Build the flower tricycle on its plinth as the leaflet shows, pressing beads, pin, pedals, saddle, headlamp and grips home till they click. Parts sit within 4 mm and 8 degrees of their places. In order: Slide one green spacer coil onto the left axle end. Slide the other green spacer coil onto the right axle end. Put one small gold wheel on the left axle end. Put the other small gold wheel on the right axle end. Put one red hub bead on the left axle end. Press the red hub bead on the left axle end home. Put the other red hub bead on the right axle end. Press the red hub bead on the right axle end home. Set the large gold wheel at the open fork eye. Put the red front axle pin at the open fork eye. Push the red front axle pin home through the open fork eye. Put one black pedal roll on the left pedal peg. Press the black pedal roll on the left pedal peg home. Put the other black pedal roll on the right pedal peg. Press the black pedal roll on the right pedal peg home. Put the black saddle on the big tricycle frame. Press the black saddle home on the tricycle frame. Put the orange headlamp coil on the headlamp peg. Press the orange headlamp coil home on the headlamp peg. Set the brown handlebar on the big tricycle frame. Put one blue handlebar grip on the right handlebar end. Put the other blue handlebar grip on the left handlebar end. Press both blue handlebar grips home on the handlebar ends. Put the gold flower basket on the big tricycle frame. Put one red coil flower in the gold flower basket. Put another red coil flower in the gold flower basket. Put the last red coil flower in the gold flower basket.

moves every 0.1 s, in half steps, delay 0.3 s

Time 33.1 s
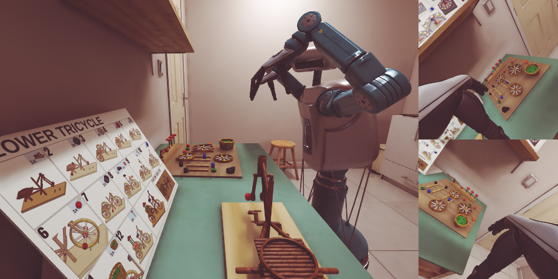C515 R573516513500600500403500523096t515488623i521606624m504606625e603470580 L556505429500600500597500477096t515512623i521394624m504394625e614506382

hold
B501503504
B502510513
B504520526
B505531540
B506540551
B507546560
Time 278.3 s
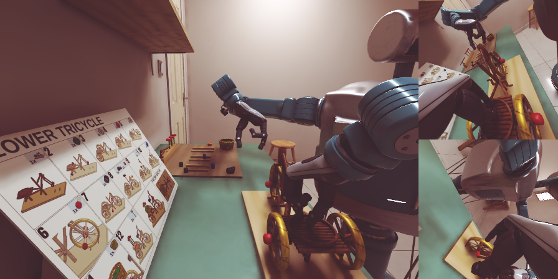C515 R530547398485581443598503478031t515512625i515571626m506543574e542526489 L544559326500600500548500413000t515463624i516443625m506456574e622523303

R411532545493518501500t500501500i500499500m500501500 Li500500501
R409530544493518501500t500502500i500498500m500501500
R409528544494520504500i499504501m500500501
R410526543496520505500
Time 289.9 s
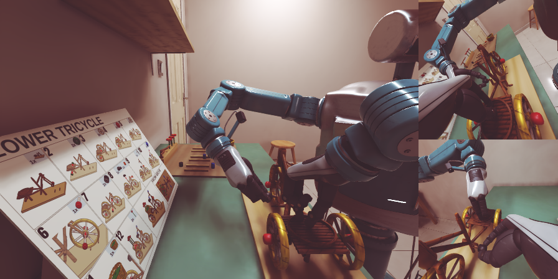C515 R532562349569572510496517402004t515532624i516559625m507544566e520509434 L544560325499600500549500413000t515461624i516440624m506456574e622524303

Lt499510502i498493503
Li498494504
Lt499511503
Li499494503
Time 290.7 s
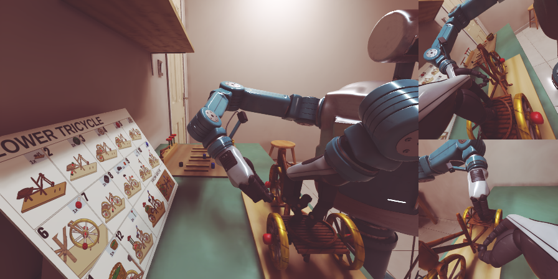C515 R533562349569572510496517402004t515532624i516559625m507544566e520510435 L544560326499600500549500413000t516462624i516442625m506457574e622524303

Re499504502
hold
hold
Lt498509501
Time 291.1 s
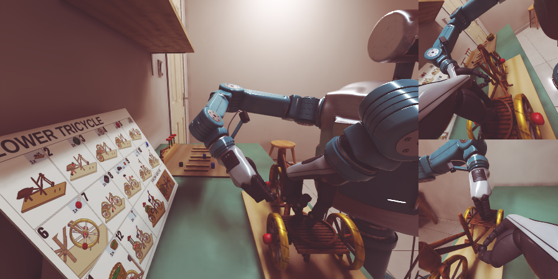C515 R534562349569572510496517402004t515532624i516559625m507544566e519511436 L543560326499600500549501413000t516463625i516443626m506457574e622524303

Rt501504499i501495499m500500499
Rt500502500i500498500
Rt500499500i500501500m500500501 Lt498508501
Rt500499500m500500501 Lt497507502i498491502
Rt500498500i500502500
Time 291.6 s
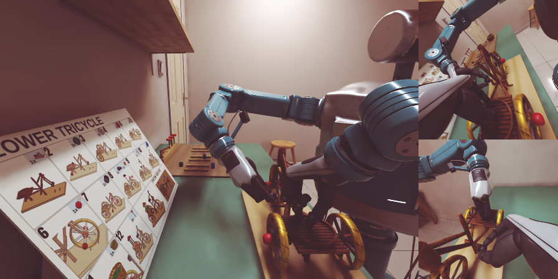C515 R534562349569572510496517402005t515532624i516559626m507544566e519511436 L543560326499600501549501413000t516464624i516444626m506457574e622524302

Rt500498500i499502500 Lt497506502
Rt500497500i499503500 Lt498506501
Rt500498500i499504500m500500502
Rm500499503 Li499492501
Rt501500500m500500505 Lt498505501
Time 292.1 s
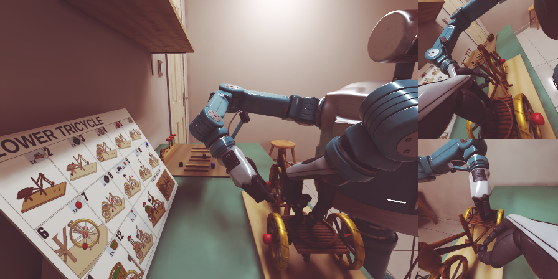C515 R534562349569572510497517402008t514529624i515561626m507544567e519511435 L543560326499600501549501413000t515463625i516443626m506457574e622524302

Rm500500505 Lt497505501
R491502500i500501500m500499503
R484504501m499500502
R479506502e498512499 Lt498505502
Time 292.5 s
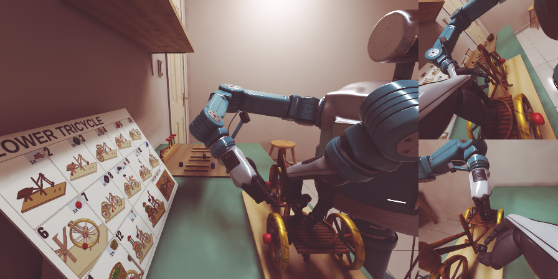C515 R534562349569572510497517402011t515528624i515565626m507543570e519511435 L543560326499600501549501413000t515463624i516443625m506457574e622524302

R479506502m500501501e497518501
R487504500 Li499494502
Lt497505501
R496502498
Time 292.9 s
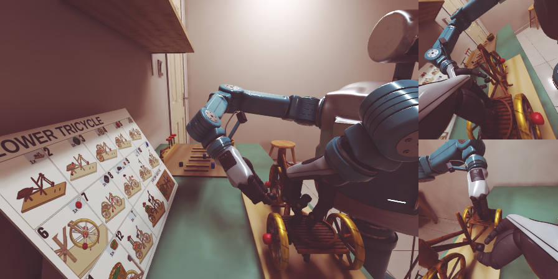C515 R532562350569572510497517402011t515528624i515566626m506543573e519513435 L543560326499600501549501413000t515463624i516443625m506456574e622524302

hold
Li499494501
Rt500505500i501494500
Li499495501
Ri501494500
Rt500504500i500494500
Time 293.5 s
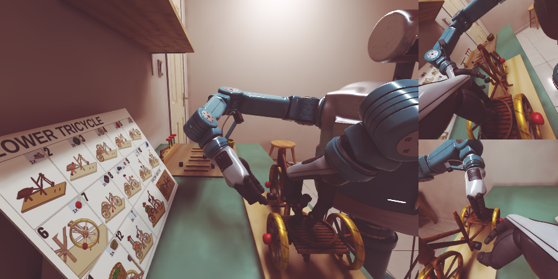C515 R530562350569572510496517402012t515528624i515566626m507544574e519514436 L543560326499600501549501413000t515463625i516443626m506456574e622524303

Rt500504500i500494500
Ri501494500
Rt500504500i501494499 Li499496502
Rt500504500
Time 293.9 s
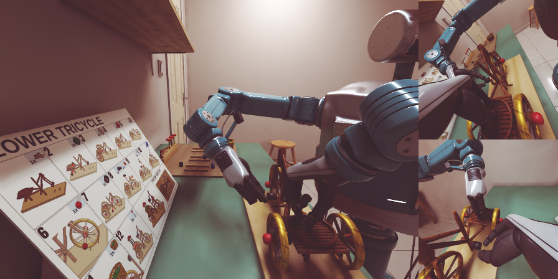C515 R530562350569572510496517402003t515533624i516559626m507544574e519514436 L543560326499600500549501413000t515463624i516443625m506456574e622524303

Rt500504500
R501504498t500504500 L500534496t497503500i499495501
R505504498500502500500t500505500i500499500e499506506 L497534497
R507502499500506500500t500505498i501495498e499508513 L495534496
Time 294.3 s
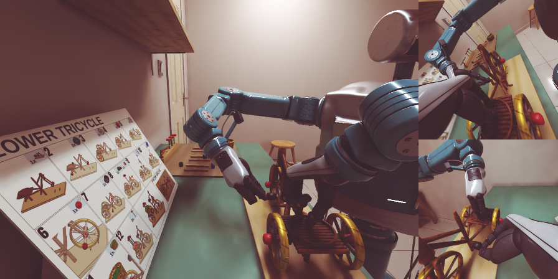C515 R530562350569572510496517402000t515538624i517552625m507544574e519514436 L543560326499600501549501413000t515464625i516444626m506456574e622524303

R512502499500506500500t500507498i501492498m500500497e500506515 L495534496t497502500i499494501
R516504499502506501500t501517493i503482493e501504518 L494534495t497501500
R518504499t503525489i505474488m500500497e500500509 L492534494t497500500i499493501
R521504498501500498500t503525488i505473486m500500497 Lt496499500
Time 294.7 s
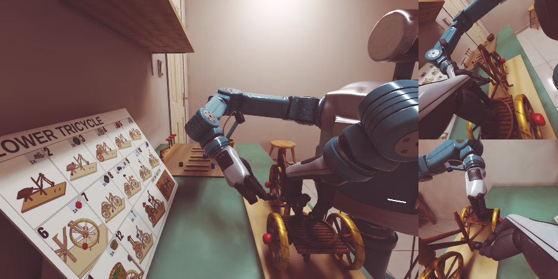C515 R531562350569572508494517402000t515540625i517552626m507544574e519515437 L543560326499600501549501413000t515465624i516445626m506456574e621524303

Rt504524489m500500497 Lt495498500i499492501
Ri505474487m500500497 Li498493502
Rm500500497 Lt493497500
Rm500500497 Lt492497500
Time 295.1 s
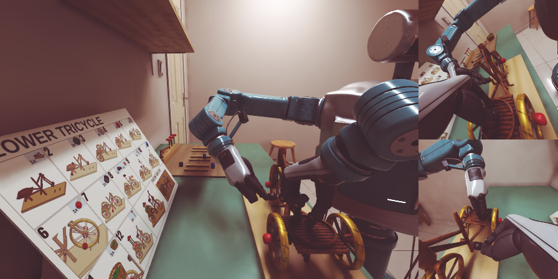C515 R531562350568573505489517402000t513543624i517551625m507544570e519515440 L543560326500600500548500412000t518465624i516444625m506456574e620523304

Rm500500497
Lt491497499
R512504497502494496500t504515493i504482492m500500501 L495534498t491497498e502510496
R505504498502492496500t502498498i501501498m500499505 Le502506496
R499504497500490496500t501485500i499515501m500501507 Lt490496498
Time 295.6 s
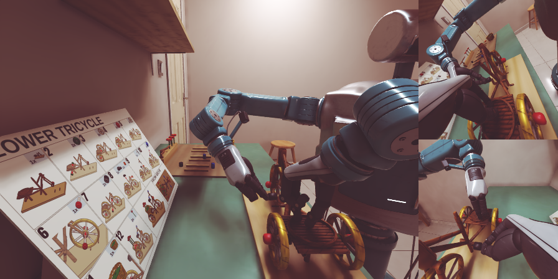C515 R531562350568573505489517402000t513543624i517551625m507544565e519515440 L543560326501600500548500413000t518464625i516443626m506456574e620523304

R495502498500490496500t501484500i499521501m500500506 L500534496
R493502497i498518500m500500505 L502532495t497499500i498491502
Rt500494501i499508500 Lt500501500
Ri499500500 Lt502502500i498490502
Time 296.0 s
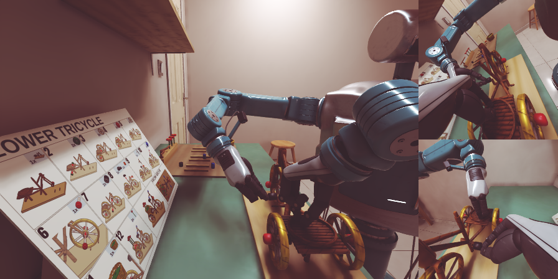C515 R531562350569572508494517402000t515536623i516557625m507544570e519516437 L542560326499600501548501412000t510460623i516446625m506456574e621522304

R496502498 Lt504502501
R499504497t500501500i500498500 L500532496t505503502
R505504498i500498500 L498532495t506503502i498490503
R512504499 L495532496t507504502i498490503e496502505
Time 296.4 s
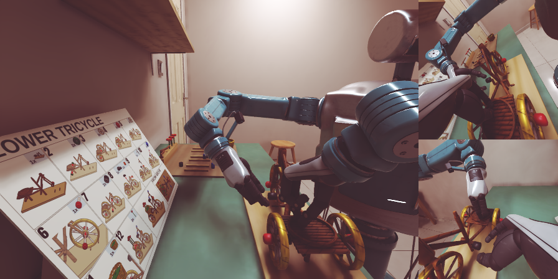C515 R531562350569572509496517402016t515526624i515570626m507543574e519516436 L542560326499600501549502413000t508460623i516445625m506456574e621523303

R514502498 L493532497t508504502e495500506
R512502497 L494532495t509505502i498489503
R511502496
Lt508505502i497488503
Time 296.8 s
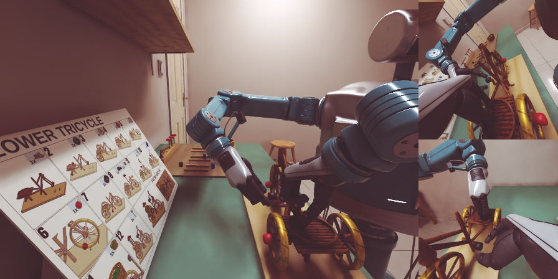C515 R533562350569572510496517402014t515527624i515568626m507543574e519516437 L542560326499600501548501412000t510460624i516445625m506456574e621521304

Lt508505501i497487502
hold
Lt507505501i497486502
Lt506506502
